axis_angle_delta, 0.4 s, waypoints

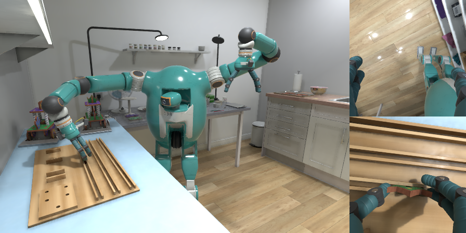R 490 -384 47, -20 32 -93, 74 66 7, 48, tips 0 -33 145, 12 28 146, -12 36 147. L 316 313 299, 0 0 -100, 0 -100 0, 126, tips 0 75 145, 12 -74 147, -12 -74 147. Base. Camera 1286 15 414, -97 -2 -25, -2 100 0

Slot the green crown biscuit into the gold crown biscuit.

right position: -1.4 -1.6 2.7; rotation: 0.00 0.01 -1.00 4.8; gripper: 3.2; thumb: 0.0 0.7 -0.1; index: 0.0 -0.1 0.0; middle: 0.0 -1.0 -0.1
left position: 0.0 0.0 0.0
